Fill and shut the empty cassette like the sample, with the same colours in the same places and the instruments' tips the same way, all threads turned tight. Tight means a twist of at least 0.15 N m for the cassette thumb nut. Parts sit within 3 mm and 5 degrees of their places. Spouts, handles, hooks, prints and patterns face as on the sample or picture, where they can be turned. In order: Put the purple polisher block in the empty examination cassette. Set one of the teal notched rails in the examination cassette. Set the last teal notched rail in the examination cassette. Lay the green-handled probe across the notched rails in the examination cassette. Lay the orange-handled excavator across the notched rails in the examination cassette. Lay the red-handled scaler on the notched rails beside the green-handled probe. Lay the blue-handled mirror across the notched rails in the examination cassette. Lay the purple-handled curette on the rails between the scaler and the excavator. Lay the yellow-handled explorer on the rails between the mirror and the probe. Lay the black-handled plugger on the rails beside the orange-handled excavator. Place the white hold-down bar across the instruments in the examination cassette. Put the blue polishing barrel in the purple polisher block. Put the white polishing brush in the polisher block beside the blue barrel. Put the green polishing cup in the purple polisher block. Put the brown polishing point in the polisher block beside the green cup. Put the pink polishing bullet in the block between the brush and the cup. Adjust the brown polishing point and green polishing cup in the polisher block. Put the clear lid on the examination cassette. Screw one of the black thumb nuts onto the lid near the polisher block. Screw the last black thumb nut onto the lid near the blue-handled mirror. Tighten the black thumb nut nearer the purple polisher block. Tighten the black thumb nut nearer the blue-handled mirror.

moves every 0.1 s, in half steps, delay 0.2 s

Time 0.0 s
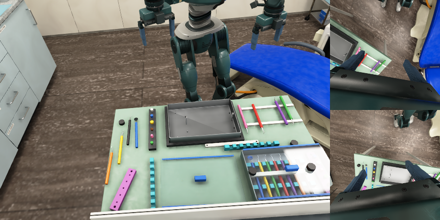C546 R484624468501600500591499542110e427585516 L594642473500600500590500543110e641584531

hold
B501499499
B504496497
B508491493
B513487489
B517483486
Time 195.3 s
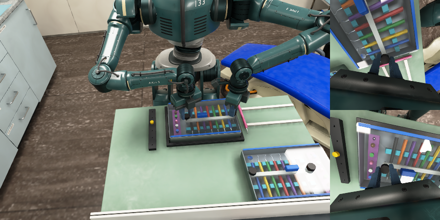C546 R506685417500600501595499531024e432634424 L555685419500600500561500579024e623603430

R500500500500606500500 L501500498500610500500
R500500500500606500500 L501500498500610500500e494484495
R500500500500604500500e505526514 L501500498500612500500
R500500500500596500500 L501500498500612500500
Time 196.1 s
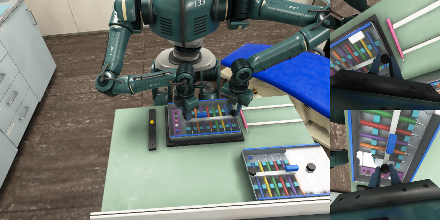C546 R506685417501600501537500407024e434646430 L555685419500600500574500432024e621597428

L500500500500518500500
hold
hold
R500500500500498500510 L500500500500500500510
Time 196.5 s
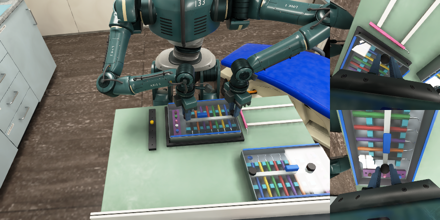C546 R506685417501600501529500404024e434647430 L555685419500600500540500408024e621595428

R500500500500498500508 L500500500500500500508
hold
hold
hold
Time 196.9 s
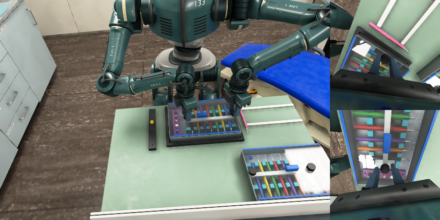C546 R506685417501600501530500405034e434646430 L555685419500600500539500408024e621595428

hold
R500500500500496500500 L500500500500494500500
R500500500500466500500 L500500500500462500500
R500500500500432500500e493474487 L500500500500428500500
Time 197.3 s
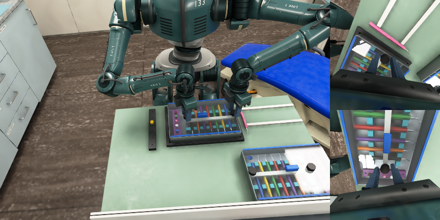C546 R506685417501600501530500405032e434646430 L555685419500600500539500408032e621595428

R500500500500410500500 L500500500500406500500
R500500500501398498500 L500500500500396500500
R500500500501394498500 L500500500500390500500e505512504
R500500500500394500500 L500500500500388500500
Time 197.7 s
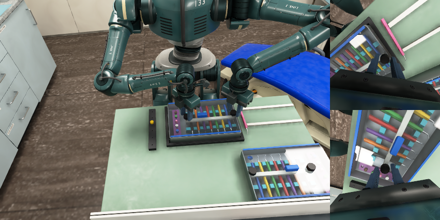C546 R506685417501600501568500426032e433642428 L555685418500600500577500436032e621597428

R500500500500394500500 L500500500500390500500
R500500500500394500500 L500500500500390500500e503508502
R500500500500394500500 L500500500500390500500
R500500500500394500500 L500500500500390500500
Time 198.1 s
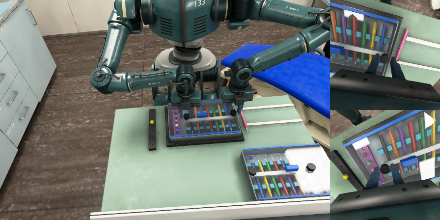C546 R507685417501600501600499497032e432636425 L555685418500600500599500513032e623600429

R500500500500394500500e500468487 L500500500500390500500
R500500500500394500500 L500500500500390500500
R501498498500394500500 L500500500500388500500e500510503
R500500500500394500500 L500502500500388500500
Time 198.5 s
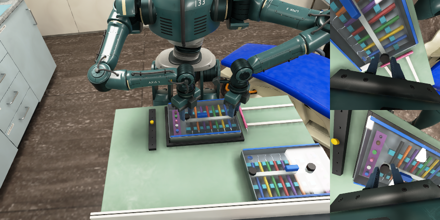C546 R507685417500600501572499569032e432630422 L555685418500600500558500582032e623603430

R498500499500394500500 L500500500500390500500
R500500500500394500500 L500500500500390500500
R500500500500394500500 L500500500498390499500e503506502
R500500500500394500500 L500500500500390500500
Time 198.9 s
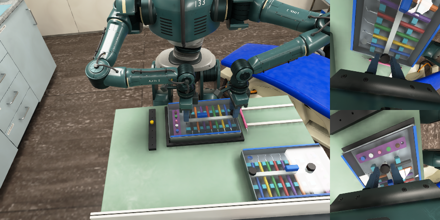C546 R507685417500600501500499600032e432625420 L555685418500600501478499598032e624606431

R500500500500394500500 L498500499500390500500
R502500501500394500500 L500500500500388500500
R500498500500394500500 L500500500500390500500e500508503
R501498498500394500500 L500500500500390500500
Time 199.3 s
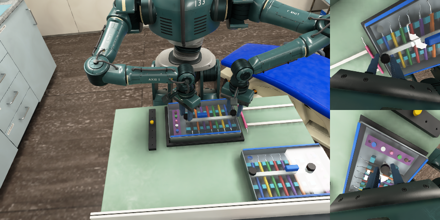C546 R507685417500600500429500570032e432621419 L555685418500600500413500550032e625608432

R500500500500394500500 L500500500501390498500
R500500500501396498500 L500500500501390498500e503508502
R500500500501404498500 L500500500500390500500
R498500499500416500500 L500500500500390500500
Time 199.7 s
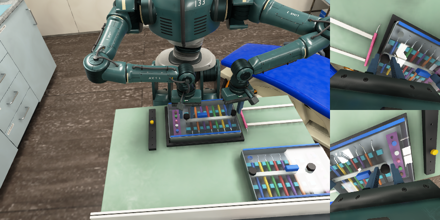C546 R507685417500600500400500498032e433617418 L555685418500600500405500469032e626610433

R500500500500450500500 L500500500500398500500e500508503
R500500500500482500500 L500500500500412500500
L500500500500448500500
L500500500500482500500
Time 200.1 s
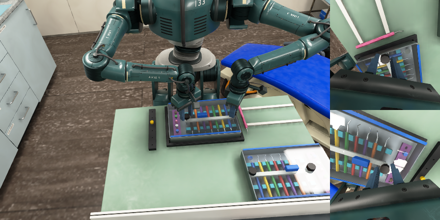C546 R507685417501600501418501443032e433615418 L555685418499600500456500410032e626612434

L500500500
hold
hold
R500500500500500500468 L500500500500500500468
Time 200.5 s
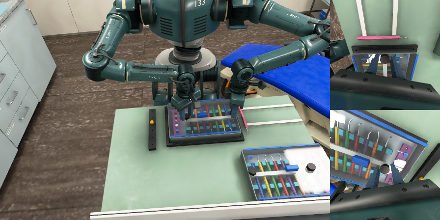C546 R507685417501600501419501442032e433615418 L555685418499600500478500402032e626613434

hold
hold
hold
R500500500500520500500e503498500 L500500500500520500500
R500500500500554500500 L500500500500556500500
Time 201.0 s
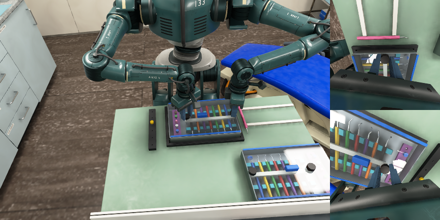C546 R507685417501600501419501442024e433615418 L555685418499600500478500402024e626613434

R500500500500582500500 L500500500500586500500
R500500500500598500500 L500500500500602500500e493488492
R500500500500604500500e500514503 L500500500500608500500
R500500500500606500500 L500500500500610500500
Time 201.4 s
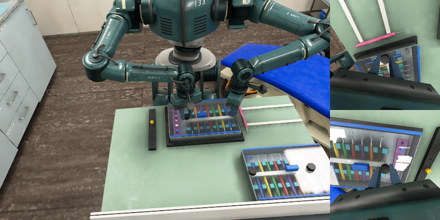C546 R507685417501600501403501474024e433616418 L555685418499600500445500417024e626612434

R500500500500606500500 L500500500500610500500
R500500500500606500500 L500500500500610500500
R500500500500606500500e500516503 L502500501500610500500e497486498
R500500500502606501500 L502500501500610500500
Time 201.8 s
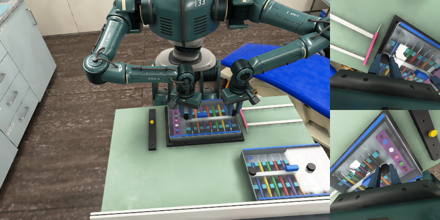C546 R507685417501600500414500551024e432620419 L555685418500600500401500484024e625610433

R500500500502606501500 L502500501500612500500
R501500498500606500500 L502500501500612500500e496486495
R501500498500606500500 L502500501500610500500
R501500498500608500500 L502500501502610501500
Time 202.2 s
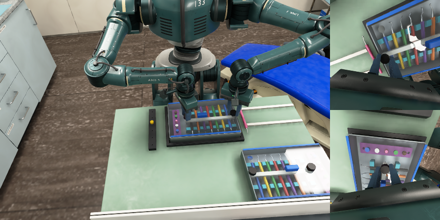C546 R506685417500600500476500597024e432624420 L555685418500600500422500562024e625608432

R500500500500608500500e501516506 L502500501502610501500
R500500500500606500500 L502500501500610500500e496484495
R500500500500606500500 L502500501500612500500
R500500500500606500500 L502500501500612500500
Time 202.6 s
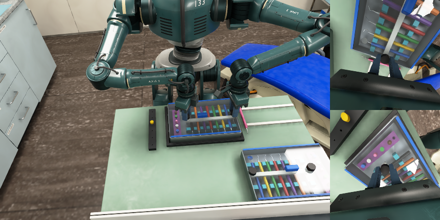C546 R507685417500600501553500585024e432628421 L555685418500600500492500600024e624605431

R500500500500606500500 L502500501500610500500
R500500500501606498500 L500500500500610500500e494484495
R500500500501606498500 L501500498500610500500
R500500500500606500500 L501500498500610500500
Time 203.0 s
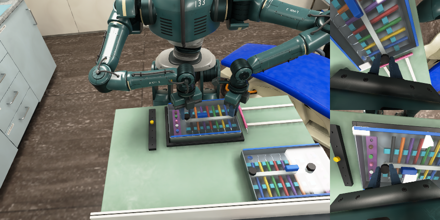C546 R507685417500600501598500521024e432634424 L555685418500600500569500572024e623603430

R500500500500606500500e503526512 L501500498501610498500
R500500500500606500500 L500500500501612498500
R500500500500602500500 L500500500500612500500e492480494
R500500500500594500500 L500500500500610500500e497490498
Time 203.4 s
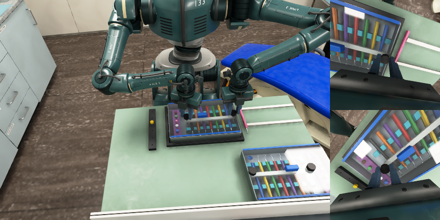C546 R507685417501600501583500445024e433640427 L555685419500600500600500498024e622600429

R500500500500568500500 L500500500500606500500e503504502
R500500500500532500500 L500500500500598500500
L500500500500570500500
L498500499500532500500
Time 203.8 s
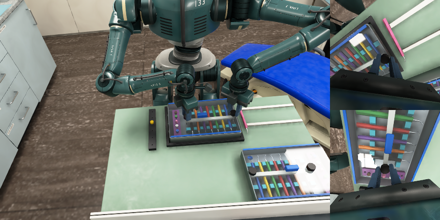C546 R507685417501600501532501405024e434646430 L555685418500600500567500426024e622598429

hold
L499500502500502500500
hold
hold
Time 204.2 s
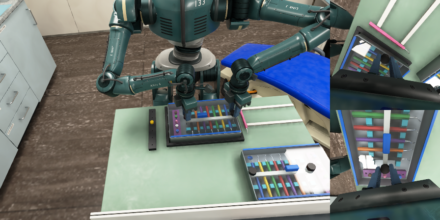C546 R507685417501600501528501404024e434646430 L555685418500600500540500408024e622598429

R500500500500500500510 L499500502500500500510
R500500500500500500508 L499500502500500500508
hold
hold
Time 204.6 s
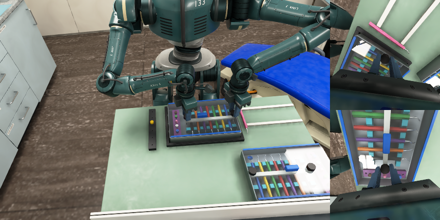C546 R507685417501600501529501404029e434646430 L555685418500600500539500408024e622598429

R500500500500480500500 L501500498500480500500
R500500500500446500500 L501500498500446500500
R500500500500418500500e491472485 L500500500500418500500
R500500500500404500500 L500500500500402500500
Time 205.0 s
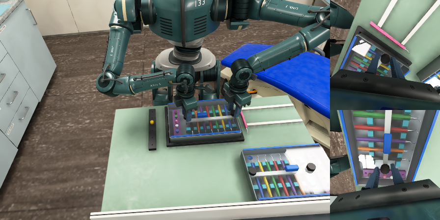C546 R507685417501600501534501406032e434646430 L555685419500600500544500410032e622598429

R498500499500398500500 L500500500500396500500
R500500500501394498500 L500500500500394500500
R500500500501392498500 L500500500500394500500e503506502
R500500500500394500500 L500500500500394500500
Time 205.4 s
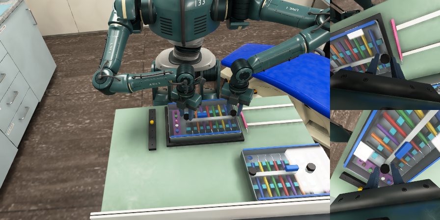C546 R507685417500600501586500448032e432640426 L555685419500600500591500459032e623601430

R500500500500394500500 L498500499500394500500
R500500500500394500500e498468486 L500500500500394500500
R500500500500394500500 L501500498500394500500
R500498500500394500500 L500500500500394500500
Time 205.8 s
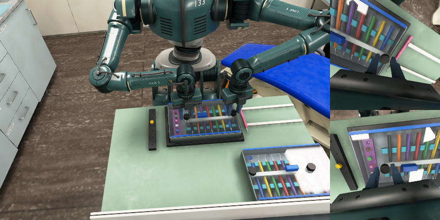C546 R507685417501600501597499526032e432634424 L555685418500600500593500537032e624603430

R500500500500394500500 L500500500500394500500e499508502
R500500500500394500500 L500500500500394500500
R500500500500394500500 L500500500500394500500
R500500500500394500500 L500500500500394500500
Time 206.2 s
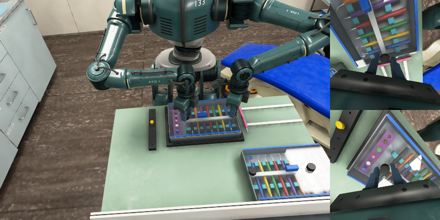C546 R507685417500600501549499587032e432628421 L555685418500600500539500592032e624606431

R500500500500394500500 L500500500500394500500e500508503
R500498500500394500500 L500500500500394500500
R500500500500394500500 L500502500500394500500
R500500500500394500500 L500500500500394500500
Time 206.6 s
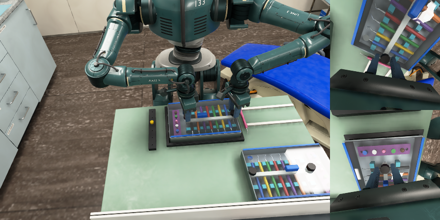C546 R507685417500600501472499596032e432623420 L555685418500600500461500592032e625608432

R500500500500394500500 L500500500500394500500e500508503
R500500500500394500500 L500500500501394498500
R500500500500394500500e502476494 L500500500501394498500
R500500500501394498500 L500500500500394500500
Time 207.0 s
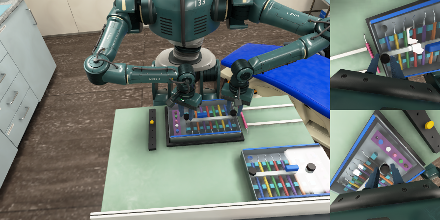C546 R507685417500600500412500547032e432619419 L555685418500600500407500536032e626611433

R500500500501400498500 L500500500500400500500e502506504
R500500500500408500500 L500500500500408500500
R500500500500432500500 L500500500500432500500
R500500500500468500500 L500500500500468500500
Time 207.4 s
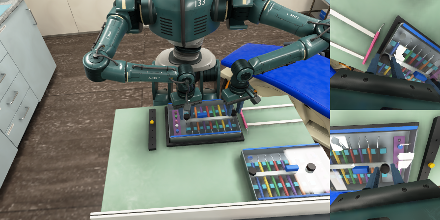C546 R507685417501600501404501471032e433615418 L555685418500600500408500460032e626613434

L500500500
hold
hold
R500500500500500500468 L500500500500500500468
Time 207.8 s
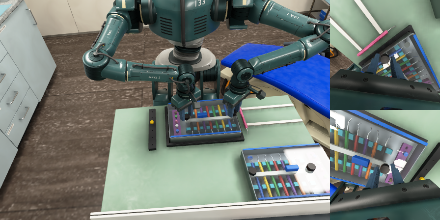C546 R507685417500600501418501443032e433614417 L555685418499600500425500434032e626614435

hold
hold
hold
hold
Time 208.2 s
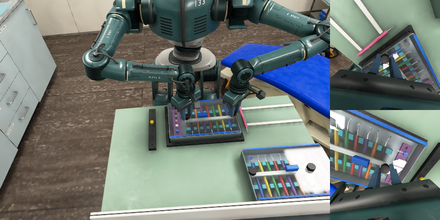C546 R507685417500600501418501443025e433614417 L555685418499600500425500434025e626614435

hold
R500500500500518500500 L500500500500518500500
R500500500500552500500 L500500500500552500500
R500500500500580500500 L500500500500582500500e499486494
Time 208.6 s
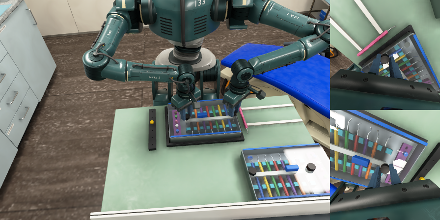C546 R507685417500600501417501444024e433614417 L555685418499600500424500435024e626614435

R500500500500596500500 L500500500500596500500
R501500498500602500500e500514503 L500500500500602500500
R501500498500604500500 L500500500500606500500
R501500498500606500500 L502500501500602500500
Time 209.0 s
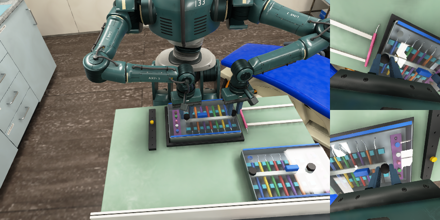C546 R507685417500600500400500503024e433617418 L555685418500600500400500491024e626612434

R501500498500606500500 L502500501500592500500
R501500498500604500500e500514503 L502500501500566500500
R501500498500604500500 L502500501500532500500e500490497
R501500498500606500500
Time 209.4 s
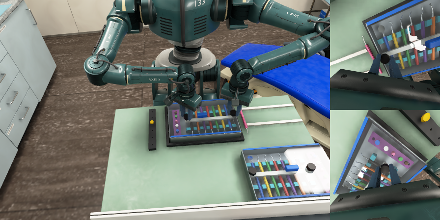C546 R507685417500600501431500573024e432621419 L555685418500600500419500558024e625610433

R501500498500606500500
R501500498500604500500
R501500498500604500500
R501500498500606500500e501518506
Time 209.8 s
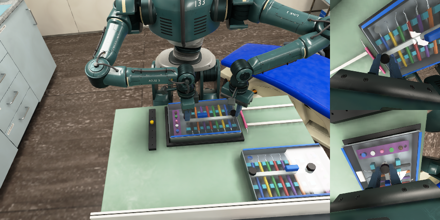C546 R507685417500600501503499600024e432624420 L555685418500600500424500565024e625609432

R501500498502606501500
R501500498500604500500
R501500498500604500500
R500500500500606500500
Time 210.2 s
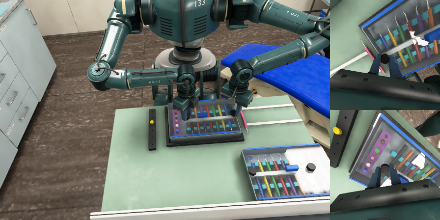C546 R507685417500600501573499568024e432629421 L555685418500600500424500565024e625609432

R500500500500606500500e499522512
R500500500500604500500
R500500500500604500500
R500500500500600500500
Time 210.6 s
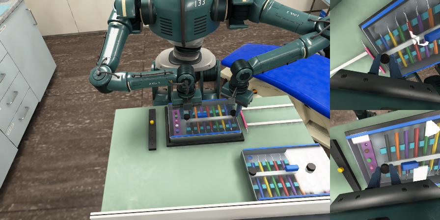C546 R507685417500600501600500496024e432635424 L555685418500600500424500565024e625609432

R500500500500592500500e501522511
R500500500500568500500
R500500500500532500500
hold
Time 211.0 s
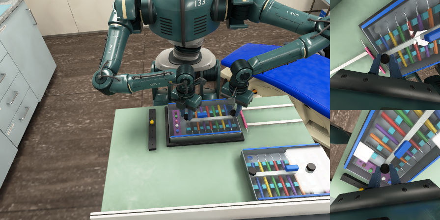C546 R507685417501600501574500433024e433640427 L555685418500600500424500565024e625609432

hold
L502500501500500500510
L502500501500500500508
hold
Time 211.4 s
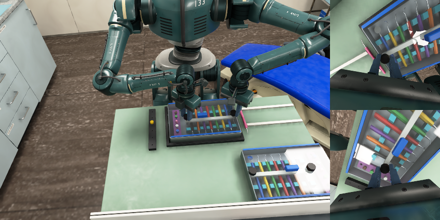C546 R507685417501600501569500428024e433641427 L555685418500600500424500565024e625609432

hold
L498500499500494500500
L498500499500464500500
L500500500500430500500
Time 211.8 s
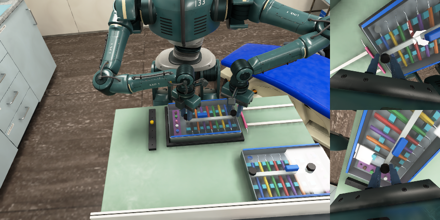C546 R507685417501600501569500428024e433641427 L555685418500600500424500564032e625609432

L500500500500406500500
L500500500500396500500
L500500500500392500500e502508504
L501500498500390500500
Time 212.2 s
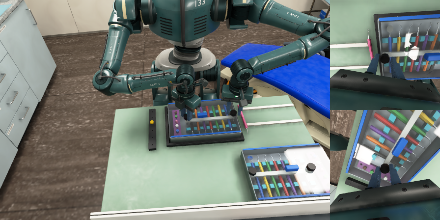C546 R507685417501600501569500428024e433641427 L555685418500600500401500515032e626611433

L500500500500392500500
L500500500500392500500e502508504
L500500500500400500500
L500500500501414498500
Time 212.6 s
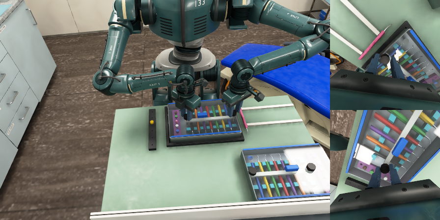C546 R507685417501600501569500428024e433641427 L555685418499600500421500438032e626613435

L500500500501448498500
L500500500500482500500
hold
hold
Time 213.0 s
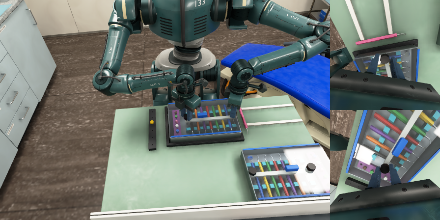C546 R507685417501600501569500427024e433641427 L555685418500600500462500407032e626615435

hold
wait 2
L502500501500500500468
hold
L500500500
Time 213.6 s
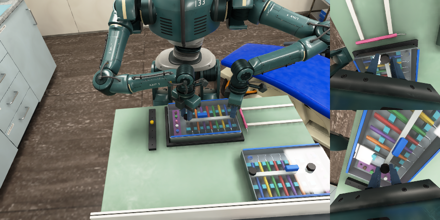C546 R507685417501600501569500427024e433641427 L555685418500600500462500408032e626615435

hold
L500500500500506500500
L500500500500530500500
L500500500500560500500e498492496
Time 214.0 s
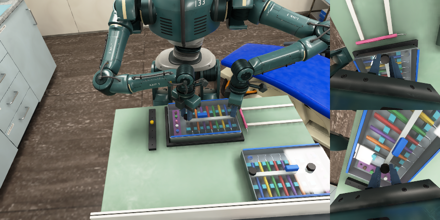C546 R507685417501600501569500427024e433641427 L555685418500600500462500408024e627615435

L500500500500580500500
L500500500500588500500
L500500500500592500500e499486494
L502500501500592500500
